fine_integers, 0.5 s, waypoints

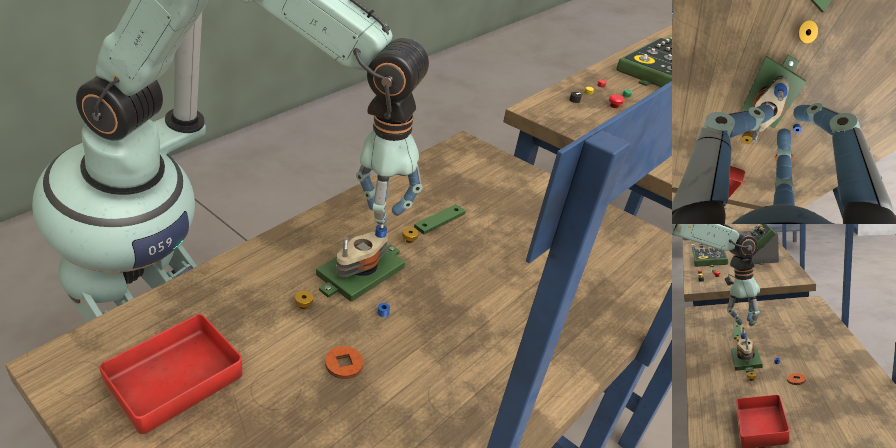R 499 119 131, 1 1 -100, 99 -13 1, 27, tips 0 -23 146, 18 11 146, -18 11 146. Base. Camera 971 -649 791, -47 63 -61, 78 62 5
49874,11879,13079,23599,20700,172,2735,0,-2269,14631,1841,1075,14601,-1811,1067,14603,0,0,0

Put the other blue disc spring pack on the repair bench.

48675,13304,8548,23724,20666,105,3009,0,-2292,14694,2016,1126,14695,-1983,1199,14708,-5,-2,0
